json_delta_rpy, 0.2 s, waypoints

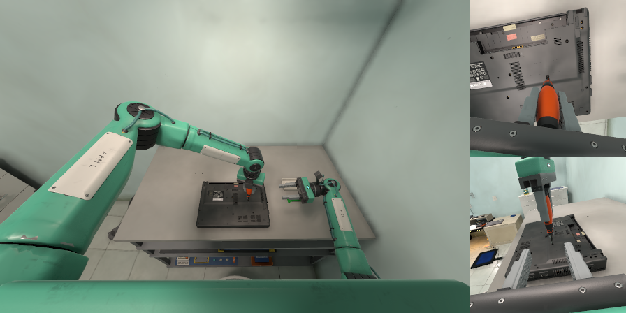R 526 -229 118, -1 99 -12, 100 1 0, 50. L 528 -70 129, 0 0 -100, -33 -94 0, 26. Base. Head 0 46. Camera 136 -2 759, 69 0 -72, 0 -100 0

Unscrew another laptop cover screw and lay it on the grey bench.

{"right": {"position": {"x": 0.2, "y": 0.1, "z": -0.3}}, "left": {"position": {"x": -0.9, "y": 0.1, "z": 0.0}, "rotation": {"roll": 0.0, "pitch": 0.1, "yaw": -30.0}, "grip": 0.00}, "base": {"forward": -0.1, "left": -0.1, "turn_left": 0.0}}
